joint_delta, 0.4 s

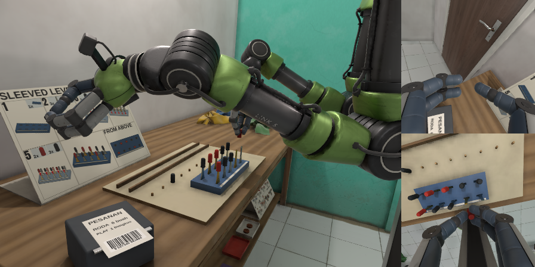R joints -19 -6 127 36 -99 129, 386 -50 152, 0 0 -100, -14 -99 0, 2, tips 0 -8 145, 12 10 147, -12 11 146. L joints 36 -12 128 44 -49 86, 509 474 262, 65 57 -51, 75 -58 32, 20, tips 0 19 130, 12 -18 131, -12 -18 130. Torso joints 647. Base. Camera 109 739 364, 44 -86 -27, -88 -47 4

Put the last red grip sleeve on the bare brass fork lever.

R492495480495525492499t500502499i500498499m500497499 L500500500500500500501t500500500i500500500m500500500 B500500500
